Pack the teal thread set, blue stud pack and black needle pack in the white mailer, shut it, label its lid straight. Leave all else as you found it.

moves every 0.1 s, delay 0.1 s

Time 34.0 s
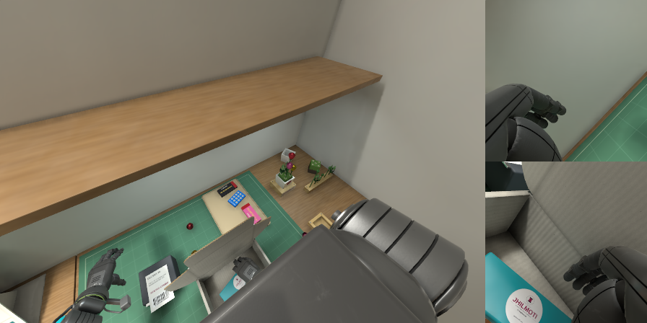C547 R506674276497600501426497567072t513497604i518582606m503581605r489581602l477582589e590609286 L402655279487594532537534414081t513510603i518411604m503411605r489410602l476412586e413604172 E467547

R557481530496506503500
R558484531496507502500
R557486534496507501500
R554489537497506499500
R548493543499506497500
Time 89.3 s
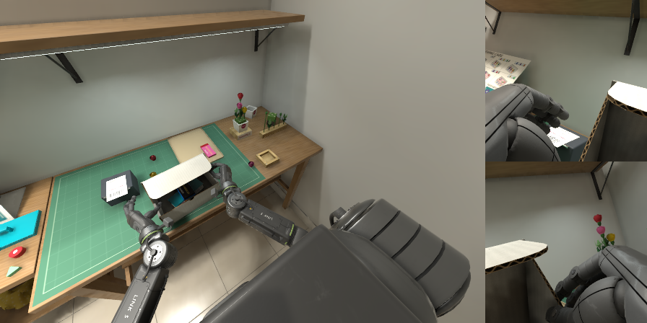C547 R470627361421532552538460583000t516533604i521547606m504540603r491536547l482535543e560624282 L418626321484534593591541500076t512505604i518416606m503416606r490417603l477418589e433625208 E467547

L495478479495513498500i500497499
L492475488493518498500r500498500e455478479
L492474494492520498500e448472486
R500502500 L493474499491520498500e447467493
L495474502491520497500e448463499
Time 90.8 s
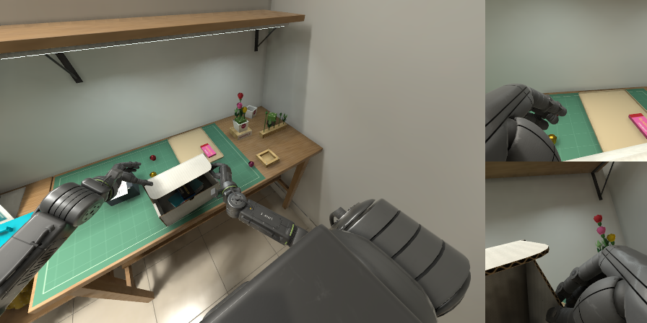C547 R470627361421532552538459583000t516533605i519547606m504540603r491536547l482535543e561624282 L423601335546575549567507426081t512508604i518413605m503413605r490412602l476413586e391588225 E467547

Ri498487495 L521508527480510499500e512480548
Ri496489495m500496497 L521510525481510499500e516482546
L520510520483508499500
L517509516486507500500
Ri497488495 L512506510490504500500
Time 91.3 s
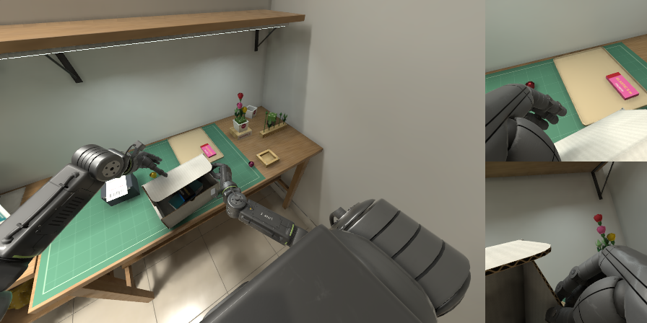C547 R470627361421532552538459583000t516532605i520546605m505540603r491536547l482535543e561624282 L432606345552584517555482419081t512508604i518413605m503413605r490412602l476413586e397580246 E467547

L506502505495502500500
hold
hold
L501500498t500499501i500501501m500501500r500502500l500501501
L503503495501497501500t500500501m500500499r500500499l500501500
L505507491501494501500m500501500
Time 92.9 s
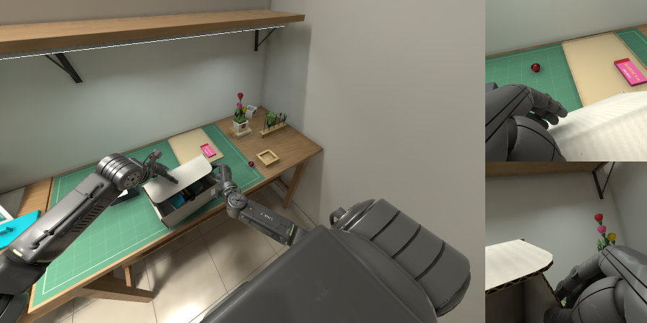C547 R470628361421533551537459583002t517530605i520548606m505541603r491536547l482535543e561624282 L438613341548585521565481427081t513508604i518415605m503414605r490413602l477414587e399584247 E467547

Rt497489499i500510499m501514501l500499503
Rt497488499i500511499m501516501r500500504l500499502 Lt499499500
Rt498492500i500508500m500512502r500499503l501498504
Rm500507501r500499506l500500503
Rt499499500
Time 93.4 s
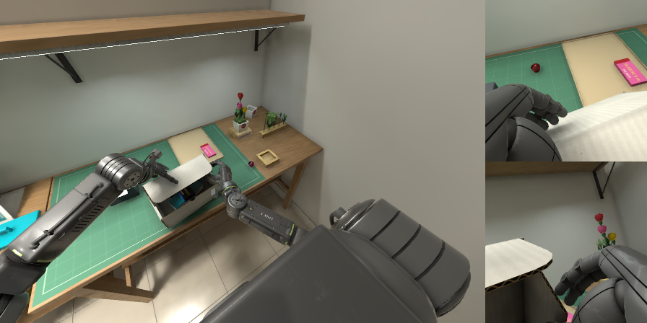C547 R470628361421533551537459583029t514518604i520560605m506558605r491535550l482534546e561624282 L438613341548585521565481427081t513508604i518414605m503414605r490413602l477414587e399584247 E467547

Rr500500504l500500501
Rl501500501
R501499499t499498500i500502500m500502500
R503499500t500492500i500507500m500507500
R507498499t500492500i500508500m500508500l500500501
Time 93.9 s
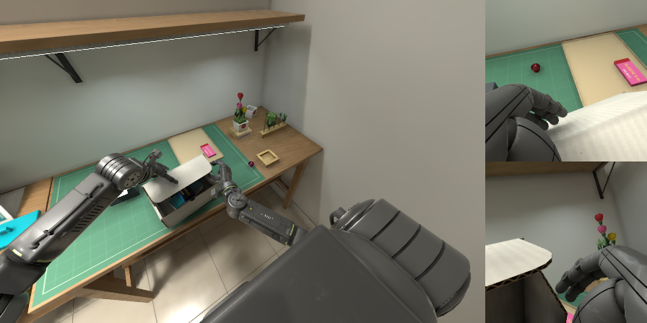C547 R470628361421533551537459583033t513517604i520563606m506562605r491534555l482534549e561624282 L438613341548585521565481427081t513508604i518414605m503414605r490413602l477414587e399584247 E467547

R512497496
R518495492t500497500 Lt499498500
R526493490l500499501
R534490491 L501500498501500501500t499497501i500503500m500503500r500503500l500502501
R542490504e537485501 L501502498504500504500t500492502i500504501m500502500r500507500l500506503
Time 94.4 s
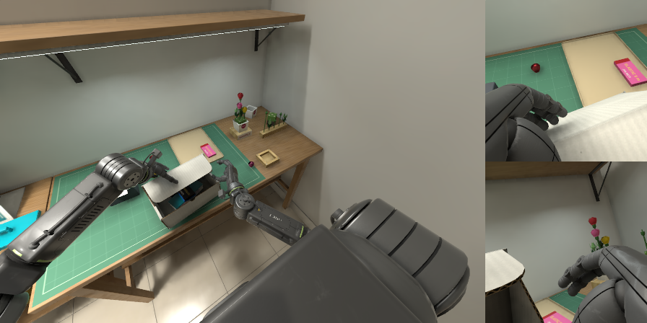C547 R478626359421533551537459584048t513509604i520570606m506570605r491534555l482533550e567623280 L438613341548585521565481427081t513508604i518414605m503414605r490413602l477414587e399584247 E467547

R547491518l501500500e538481509 L501505498508500507500t500489502i500504501m500502500
R541492527e530482514 L501508497512500510500i500503501m500501500
R530492527e519486514 L502510497514500512500
R516495518e509492510 L503510496515500513500t499494500i500502500m500501500r500502501
R507497509 L503511496515500513500m500502500l500501500
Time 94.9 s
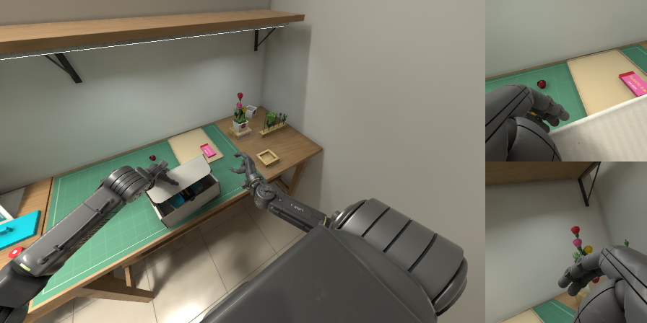C547 R494622367420533551537459584048t513509604i520570606m506570605r491534555l482533550e581616283 L437616341537587534566501425068t514499606i518420606m503416605r490420602l477420590e398587244 E467547

L503511495514500512500t499496500i500501500
R500499499 L504511494513500511500t499496500i500502500m500503500l500502501e504514489
L505512494513500511500l500502501e504514489
L505513494513500511500t498496500i500502500m500502500
L506516493513500511500t498496500i500502500m500502500l500502501
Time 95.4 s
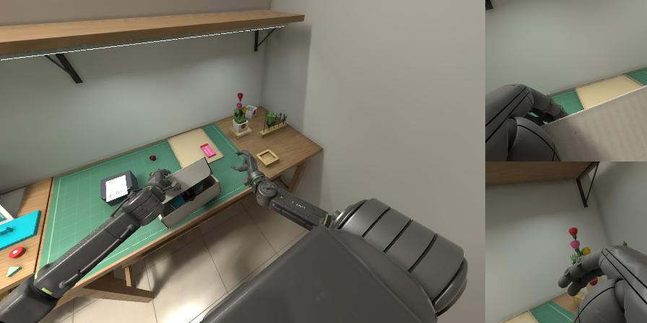C547 R495622369421533551537459584048t513509604i520570606m506570605r491534555l482533550e582615284 L438620340521583551564528428062t515496605i517423606m503420605r490421603l477422591e400593239 E467547

L507518492514500512500
L506516493512500510500t498496500i500502500m500502500l500501501
Ll500502501
Lt498496499i500502499
Lm500501500
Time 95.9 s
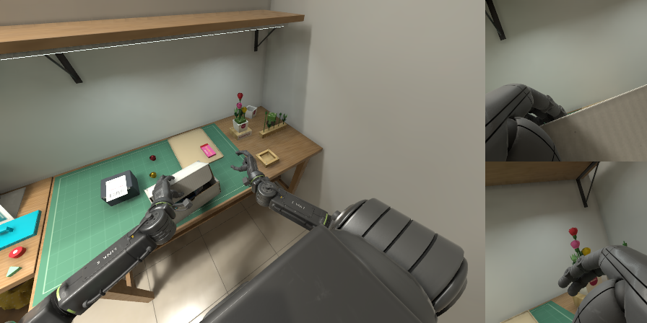C547 R495622369421533551537459583048t513509604i520570606m506570605r491534555l482533550e582615284 L440626338510576564558548434058t514494605i517425606m503422605r490421603l477424591e404601234 E467547

L500501500501500500500t499495500i500502500m500502500l500502500
Lt499493500i500503500m500504500l500504500
Lt499492500m500504500
L500499499500500500500l500501500
Li500502500m500502500l500502500
Lt499492500m500502500
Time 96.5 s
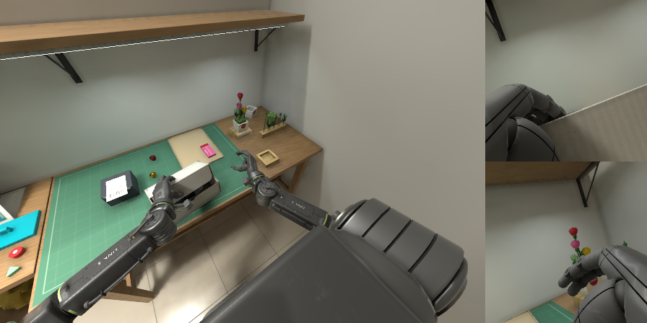C547 R495622369421533551537459583048t513509604i520570606m506570605r491534555l482533550e582615284 L440626338509576564558548434053t514493605i517429606m503426605r490421603l477427591e404601234 E467547

Li500503500m500503500
Ll500503501
L500500499t499493499
hold
L500504498503500502500l500502500
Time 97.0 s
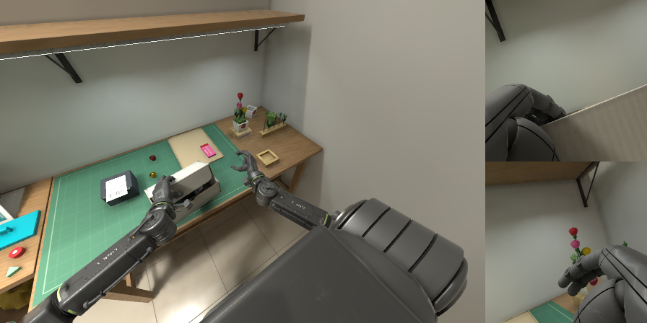C547 R495622369421533551537459584048t513509604i520570606m506570605r491534555l482533550e582615284 L441625338509576564558548434051t514492605i517430606m504427605r490421603l476427592e404601233 E467547

L501510497506500504500i500503500m500503500l500501500
L502515495508500505500t500497500i500501500m500501500
L503517494508500505500t500500501m500499500
L504515494503500501500t500501500i500499500r500499500l500499500
L503511495495500495500l500500501
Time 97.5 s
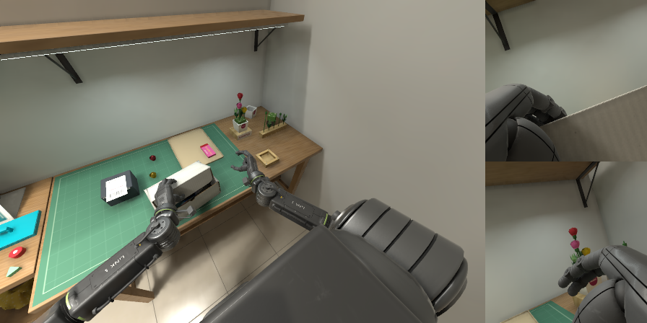C547 R495622369421533551537459583048t513509604i520570606m506570605r491534555l482533550e582615284 L441629337505571570554557438051t514492605i518430606m504426605r490421603l477427591e406605231 E467547

L504507495489500489500t500499500i500499500m500499500l499499500
L504505494485500486500t500499500i500498500m500498500r500497500l499498500e492490506
L504505494483500485500t499506500i500490500m500492500r500493500l499495499
L504506494482500484500t499506500i500494500m499497500r500496500l499497499
L504508495484500485500t499507500i500494500m499493500r500492499l499495498
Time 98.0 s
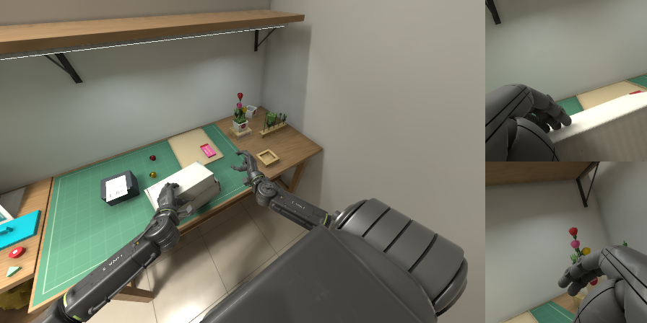C547 R495622369421533551537459584048t513509604i520570606m506570605r491534555l482533550e582615284 L443633334515580558561539431059t514495605i518425606m504421605r490417603l477422591e405603232 E467547

L503510495486500487500t499507500i500494500m499493500r499494499l500495498
L503512496490500491500m500492500r499494499l500494497
L501513498494500495500
L500510499m500499500l499499499
L500506499499500499500m500504500r498500501l499499500
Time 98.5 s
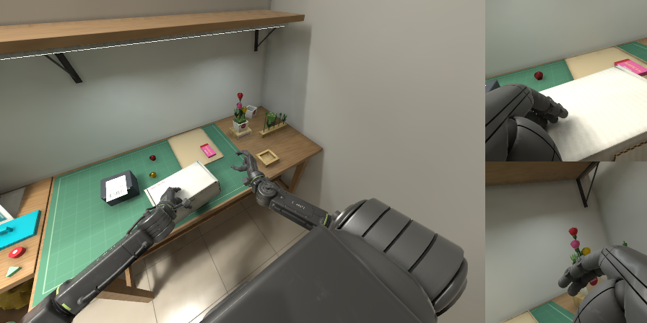C547 R495622369421533551537459583048t513509604i520570606m506570605r491534555l482533550e582615284 L445638332530586542566514426080t512506605i518415606m503411605r491407601l477416588e404601234 E467547

L500502499m500505500r498501501
Lm500504500
Lr497503501
hold
L499495499r497504501
L499487499r497505501e495492503
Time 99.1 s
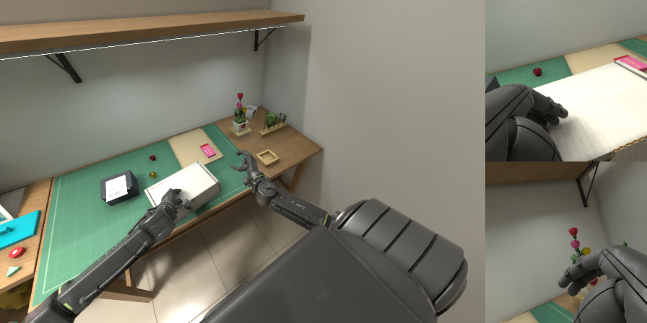C547 R495622369421533551537459583048t513509604i520570606m506570605r491534555l482533550e582615284 L445639332530586542566513426078t512506605i518415606m503415605r490407601l476416588e404602234 E467547

L499478499
L499471499500501500500r501501500
L488468500499504503500r502499500
L472468502499509508500r502499500
L456476504501512511500r501501500
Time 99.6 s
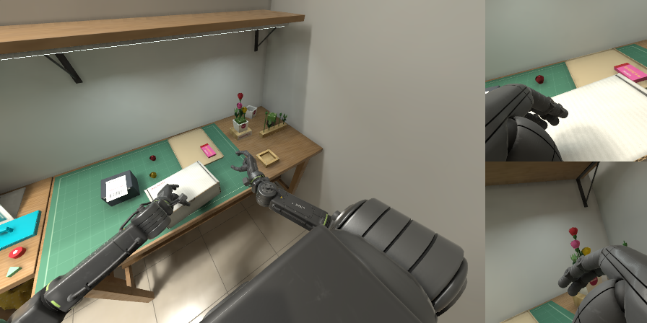C547 R495622369421533551537459583048t513509604i520570606m506570605r491534555l482533550e582615284 L444630332530586541565513425078t512506605i518415606m503415605r489411602l476416588e401597235 E467547

L446486504504513512500r500503500e473471484
L440496504506511512500r500504500e477477479
L439503503508509512500r500504500e483484479
L440508502510506513500r500502500e490494479
L441512501511503515500e496503480
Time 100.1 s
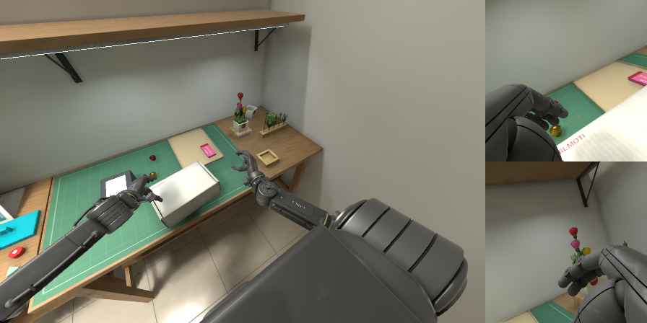C547 R495622369421533551537459584048t513509604i520570606m506570605r491534555l482533550e583615284 L421624334521589541547528416078t512506605i518415606m503415605r489414602l476416588e391586228 E467547

L444515499512499516500e503514481
L448517497512496516500e509523483
L453517495511492517500e513527486
L457515494509489517500e516527490
L462511494506487516500e516525494
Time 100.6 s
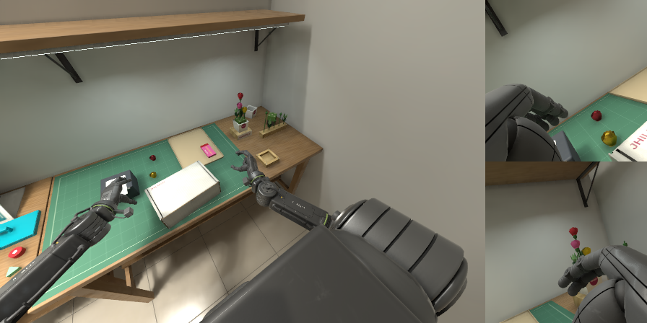C547 R496622369421533551537459584048t513509604i520570606m506570605r491534555l482533550e583615284 L395630335500583556538552424078t512506605i518415606m503415605r489415602l476416588e392591219 E467547

L466508493504486516500e516522498
L473505494503486514500e513517500
L479503494502488511500e510512502
L488502496501492507500
hold
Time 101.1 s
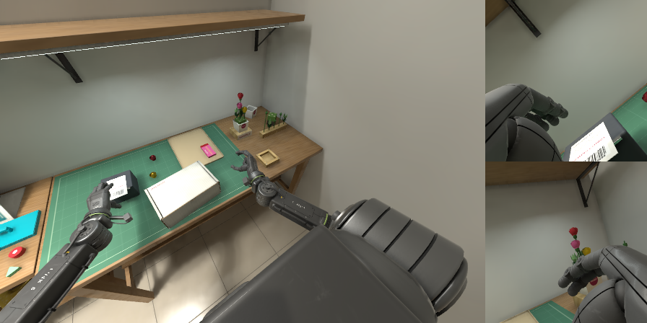C547 R495622369421533551537459584048t513509604i520570606m506570605r491534555l482533550e583615284 L379634332470576558538565435078t512506605i518415606m503415605r489415602l476416588e397600218 E467547

hold
L500499499
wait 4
Li500499499r500503500
Lt500502499i501498499m501498500r500519497l501511504
Lt500504499i502496499m501496500r501545480l504534501
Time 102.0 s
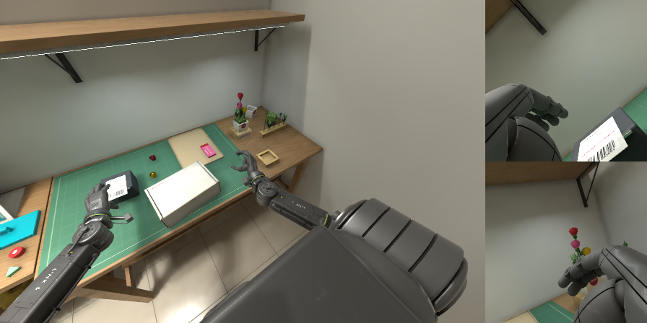C547 R495622369421533551537459583048t513509604i520570606m506570605r491534555l482533550e583615284 L377634332466575557539566436078t512506605i518416606m503415605r489416602l476416588e398601218 E467547

Lt500505499i502496499m502495500r502545463l506550482
Lr502529461l504539462
Lr501509473l502518464
Ll500501479
Ll500499493
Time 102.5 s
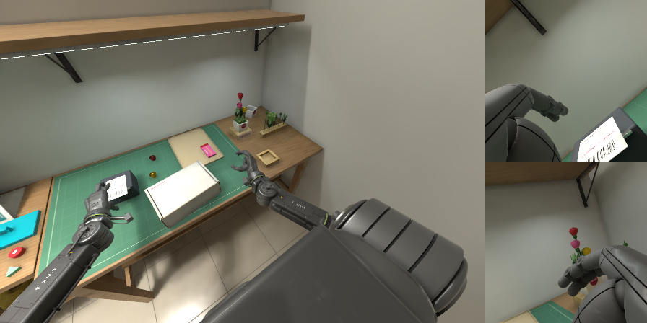C547 R495622369421533551537459583048t513509604i520570606m506570605r491534555l482533550e583615284 L377634332466575557539566436081t512511603i520413605m506410605r491467559l482468555e398601218 E467547

L500500500t500492501i500503500m500504500r500499497l501499497
L500502501t500486501i500509500m500510500
L499504503t500485501i500510500m500512500
L498506505t500487500m500512500
L497507506t500487500i500508499m500512500
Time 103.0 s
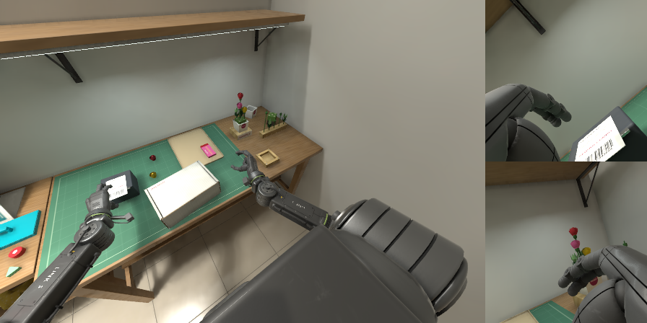C547 R495622369421533551537459583048t513509604i520570606m506570605r491534555l482533550e583615284 L377636333466575557539566436062t513497604i519424606m505421605r491466555l482467550e399601219 E467547

L496508507500499501500t500487500i500511500m500512500
L496508507t500493500i500511500m500512500
L497508506t500496500i500505500m500505500
L498507505t500498500i500505500m500505500
L498506504i500502500m500501500
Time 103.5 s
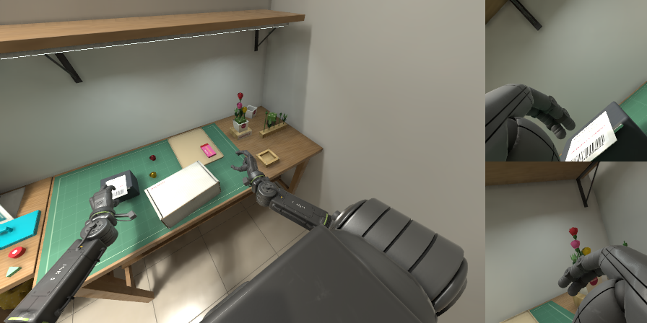C547 R495622369421533551537459583048t513509604i520570606m506570605r491534555l482533550e583615284 L375639336465575557539567436036t513484604i519435606m505436605r491466555l482467550e401603223 E467547

L497505504t500501500i500501500
L497505504t500499500i500501500m500501500
L497505503t500494499i500504499m500504499r500500499l500500499
L498505503t500499500i500501500m500501500r500501500l500501500
L498505503i500501500
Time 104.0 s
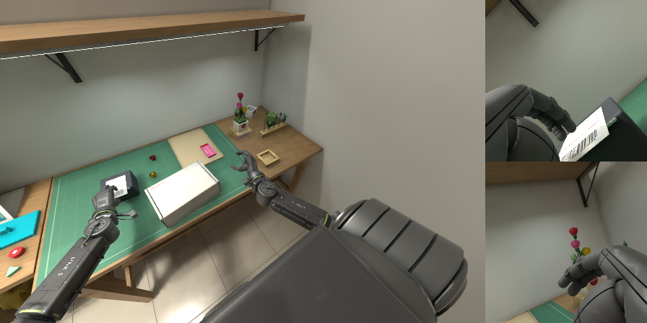C547 R495622369421533551537459583048t513509604i520570606m506570605r491534555l482533550e583615284 L374642338465575557539567436031t513482604i519438605m505439605r491466555l482467550e404604226 E467547

L498505503r500500501
L499503503t500497500i500504500m500504500
L499499502t500491500i500509500m500510500l500499500
L499495501t500497500i500503500m500503500
L499493500t501494499i500503499m500502499r500500498l500499499
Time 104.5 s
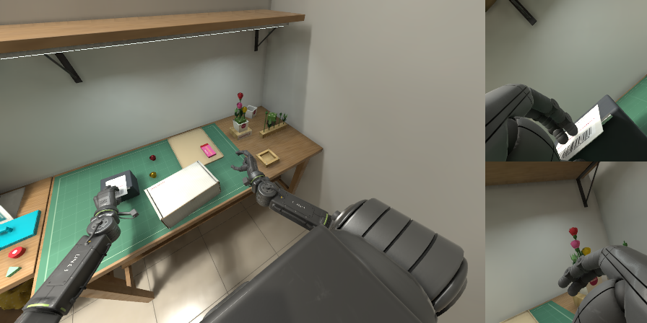C547 R495622369421533551537459584048t513509604i520570606m506570605r491534555l482533550e583615284 L373644340465575557539567436020t512477604i520445605m505445605r491466556l482467550e405605228 E467547

L500492499t500499500i500503500m500503500r500500499l501500500
L500492500t500497500i500504500
L500492500t500498500i500504500m500504500r500500501
L500493500t500496500i500504500m500504500
L500493500t500498500i500501500m500501500
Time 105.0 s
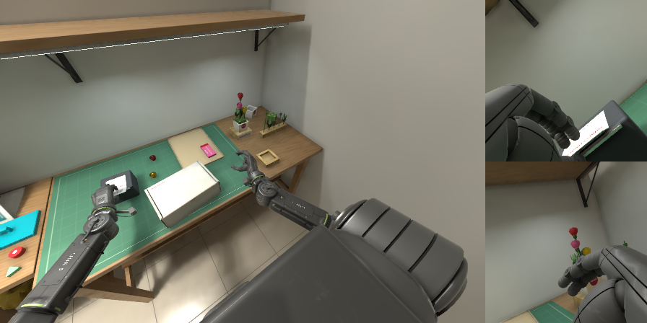C547 R495622369421533551537459583048t513509604i520570606m506570605r491534555l482533550e583615284 L373641340465575557539567436012t513473604i520449605m505449605r492466555l482467550e404603228 E467547

Lt500501500
Lt499500500i500501500m500501500
Lt500495499i500503499m500503499r500500499l500500499
Lt500497500i500503500m500503500r500500499l499500500
L500499499t500496500i500504500m500505500r500499500l499500500
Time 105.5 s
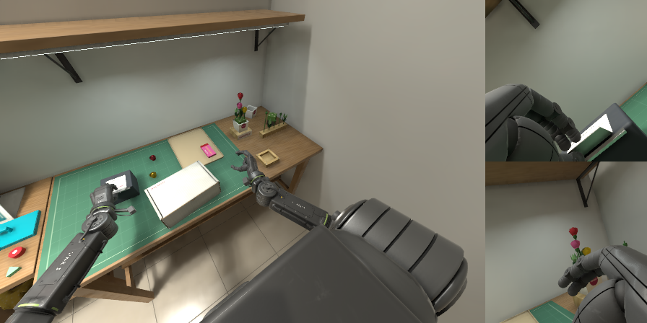C547 R495622369421533551537459583048t513509604i520570606m506570605r491534555l482533550e583615284 L373639341465575557539567436008t512472604i520451605m505451605r492466556l482467550e403603228 E467547

Lt500497501r500500501l500500501
Li500504500m500505500l501500500
Lt500496500i500504500m500504500
Lt500497499i500501500m500501500
Lt501493497i499502499m499503498r500500498l500500499
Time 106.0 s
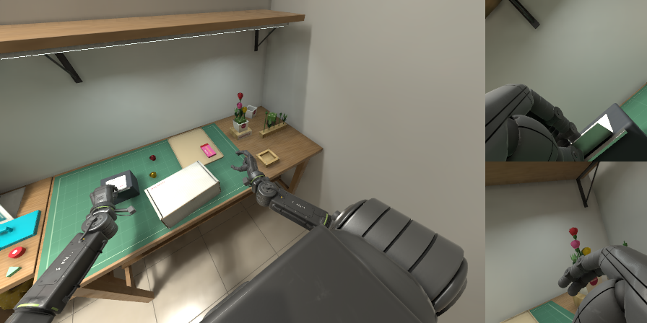C547 R495622369421533551537459583048t513509604i520570606m506570605r491534555l482533550e583615284 L373639341465575557539567436000t513468605i520456606m506456606r492466556l482467550e403603228 E467547

Lt501488496i499504498m499505497l500500498
L501496498501500500500t501488496i499505498r500500497
L502485495t501488496i499505498m500506497l501500498
L504474492r500500498l501500498e485488489
L506466489r500500498
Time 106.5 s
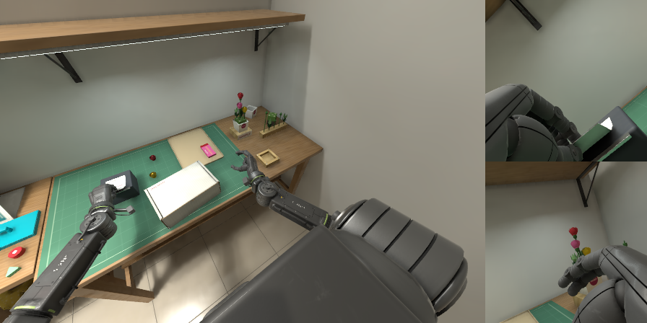C547 R496622369421533551537459584048t513509604i520570606m506570605r491534555l482533550e583615284 L373637340465574557539567437000t513465604i520456605m506456605r492466553l482467548e403602227 E467547

L507464488t501490496i499506498m499506497r500500498l500500498
L506466489r500500498l500500498
L505472491r500500498
L503483494
Lr500499498l500499498
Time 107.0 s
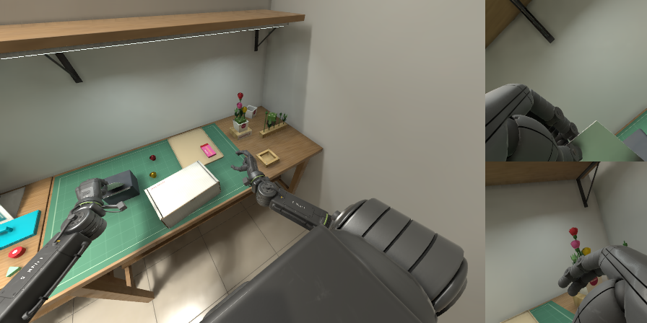C547 R495622369421533551537459583048t513509604i520570606m506570605r491534555l482533550e583615284 L376622336465574557539567437000t513465604i520457605m506457605r492467550l482467545e395596221 E467547

hold
hold
hold
R497500499502496497500t500501500i500499500m500499500 L504499500501501500500r500499499l500499499
R492500500504491494500t500505500i500495500m500495500 L508498501503502501500
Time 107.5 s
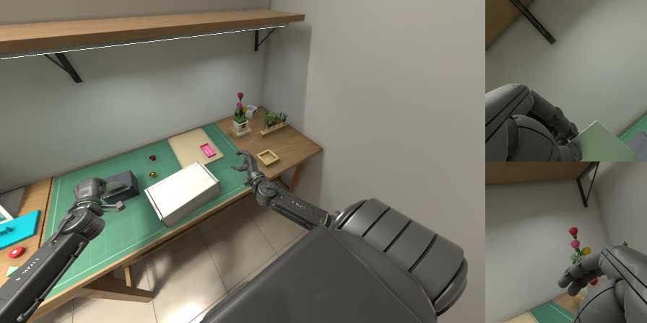C547 R495622369421533551537459584048t513509604i520570606m506570605r491534555l482533550e583615284 L376621335465574557539567437000t513465604i520457605m505457605r492466548l482466543e395595220 E467547

R487501500506487491500 L513497502505503501500
R485501501508484490500t500505500i500495500m500495500 L517496503507504502500
R484501501509483489500t500504500i500494500m500495500 L520496504509504502500r499499499e509511500
R483500501509482488500t500504500i500494500m500495500 L523496504510504502500
R483500500508482488500t500504500i500494500m500495500 L525496504510504503500
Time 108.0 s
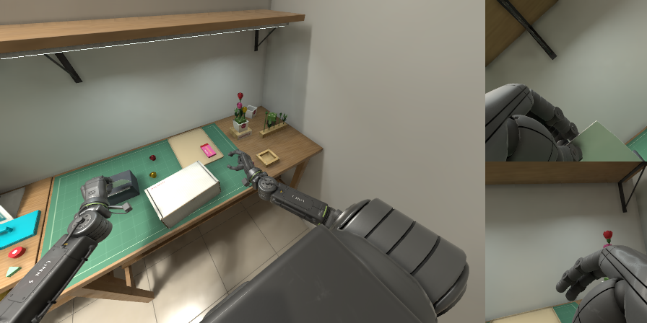C547 R489623369416540537511446583035t513515605i520562606m506562605r491534555l482533550e584612290 L382620337467567566534574442000t513465604i520457605m505457605r492465547l482465543e397599220 E467547

R483501500508482488500t500504500i500494500m500495500 L526496505510504503500
R483501500509482488500t500504500i500494500m500495500 L528495505510504503500
R482501501509482488500t500504500i500494500m500495500 L529495505510503503500
R482500501508482488500t500505500i500494500m500495500 L531496505510501503500
R482500501508482488500t500505500i500494500m500495500 L531496505509498504500e520515510
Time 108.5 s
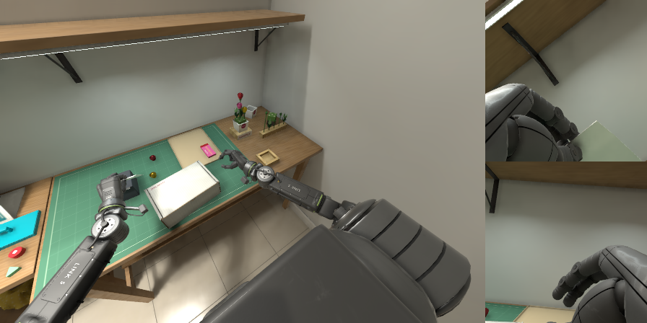C547 R480624369417552520478436574021t513521605i520553606m506555605r491534555l482533550e581610298 L395618340468555577527583452000t513465604i520457605m505457605r491464547l482465542e404606220 E467547

R482500501509482488500t500505500i500493500m500495500e485496519 L532497505508496504500e520513512
R482500500509482488500t500505500i500493500m500495500e483496519 L532497505507495504500
R481499500509482488500t500505500i500493499m500495500e482494521 L533498505506494503500
R481499500508482487500t499505500m500495500e481492523 L532497504504493503500
R481500500508482487500t499505500m500495500e480492524 L532497504502493503500
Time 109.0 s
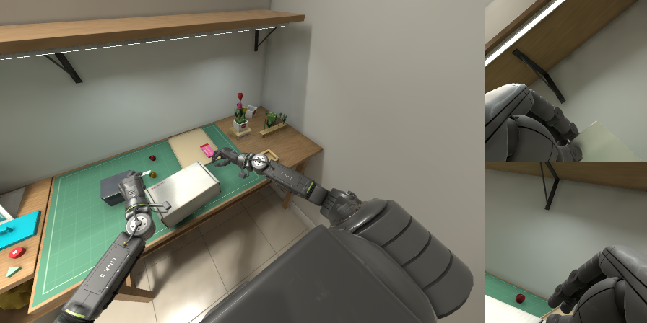C547 R473625369424564507450435556006t513527605i520544606m506548605r491534555l482533550e575608306 L407617343460545580525589462000t513465604i520457605m505457605r491464547l482465542e413612225 E467547

R481500500508482488500t500505500m500495500e479491524 L532497503501493502500
R481500500509482488500t500506500e477490523 L532496503499493501500
R481499500509482488500i500501501m500499500 L532495503497494500500
R481500499509482488500t501507497i499497499m499497498l500500499 L532494503496494499500
R480500499509482488500t501512495i498494498m499494497r500500498l500500498 L532494503495494498500
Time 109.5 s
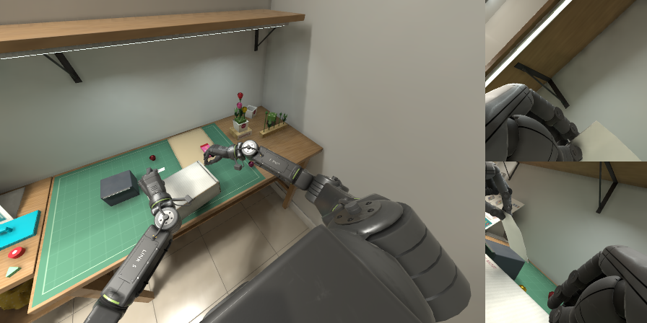C547 R464626369439579495423442527000t513534605i521543606m506543606r491534555l482533550e565603317 L423615345450544575527590465000t513465604i520457605m505457605r491464547l482465542e424616231 E467547

R480500499509482488500t501512496 L532494502495494498500
R480499499509483488500t500504499i499498499m500498499r500500498l501500498 L531494502495495498500
R480499499508483488500r500500498l501500498 L528494502495495498500
R481499499508483488500t500503499r500500498 L524495502496496498500
R483500499507485489500r500500498 L519496501496497498500
